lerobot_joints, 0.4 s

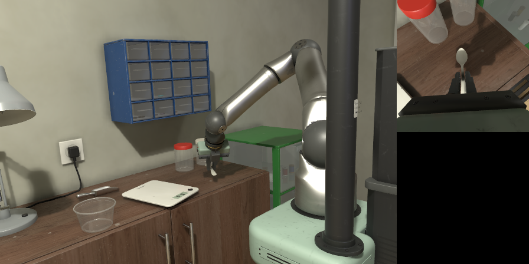R joints -123 -51 -110 129 -107 59 -67, 531 -69 55, 48 -29 -83, -53 -85 -1, 11. Torso joints 467. Camera -338 732 403, 75 -64 -18, -66 -75 -6
{"j1.pos": -123.0, "j2.pos": -51.1, "j3.pos": -110.0, "j4.pos": 129.4, "j5.pos": -107.1, "j6.pos": 59.1, "j7.pos": -67.4, "grip.pos": 10, "t1.pos": 466.7}

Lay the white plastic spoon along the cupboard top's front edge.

{"j1.pos": -125.1, "j2.pos": -51.1, "j3.pos": -112.2, "j4.pos": 127.5, "j5.pos": -102.1, "j6.pos": 66.8, "j7.pos": -55.9, "grip.pos": 8, "t1.pos": 466.7}
